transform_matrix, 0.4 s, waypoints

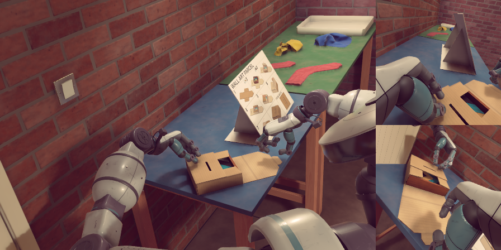R 823 -79 37, 5 17 -98, 40 90 17, 17, tips 24 32 132, 26 84 134, 9 54 91. L 863 212 79, -19 -63 -75, -94 35 -6, 8, tips 21 -43 153, 30 -73 154, 6 -71 154. Base. Camera -301 391 847, 87 -13 -47, -22 -97 -13
right matrix: -0.913 0.403 0.054 0.823 0.407 0.898 0.167 -0.079 0.018 0.174 -0.985 0.037; gripper: 0.017; thumb: 0.024 0.032 0.132; index: 0.026 0.084 0.134; middle: 0.009 0.054 0.091
left matrix: -0.299 -0.935 -0.191 0.863 -0.692 0.350 -0.632 0.212 0.657 -0.057 -0.751 0.079; gripper: 0.008; thumb: 0.021 -0.043 0.153; index: 0.030 -0.073 0.154; middle: 0.006 -0.071 0.154
base: 0.000 0.000 0.000

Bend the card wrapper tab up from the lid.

right matrix: -0.943 0.329 0.056 0.831 0.334 0.928 0.163 -0.092 0.002 0.172 -0.985 0.008; gripper: 0.023; thumb: 0.024 0.028 0.133; index: 0.025 0.089 0.136; middle: 0.009 0.054 0.093
left matrix: -0.287 -0.935 -0.208 0.863 -0.692 0.353 -0.629 0.211 0.662 -0.036 -0.749 0.061; gripper: 0.018; thumb: 0.022 -0.043 0.153; index: 0.030 -0.073 0.155; middle: 0.003 -0.090 0.161
